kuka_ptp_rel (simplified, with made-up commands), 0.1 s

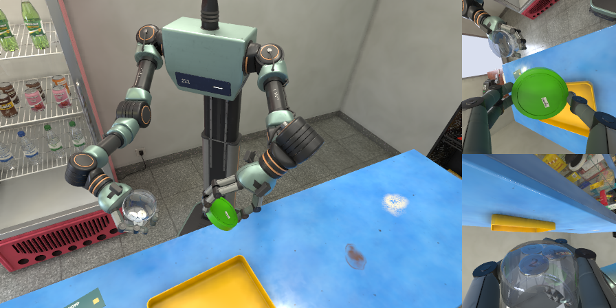R joints 53 -11 46 58 -77 -167, 695 87 98, 16 91 -38, -99 15 -4, 18, tips 0 -21 144, 12 13 145, -12 16 144. L joints 59 22 73 -127 111 131, 668 283 210, 32 -53 -78, -37 69 -62, 79, tips 0 50 145, 12 -47 147, -12 -46 147. Torso joints 932. Camera 1053 408 718, -73 -22 -64, -32 95 5

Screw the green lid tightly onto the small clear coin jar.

R: PTP_REL {A1 -0.07, A2 -0.04, A3 0.16, A4 -0.07, A5 -0.03, A6 0.07}
R: GRIP(2.4)
L: PTP_REL {A1 3.22, A2 -3.51, A3 -5.44, A4 -4.22, A5 0.21, A6 4.44}
L: GRIP(64.6)
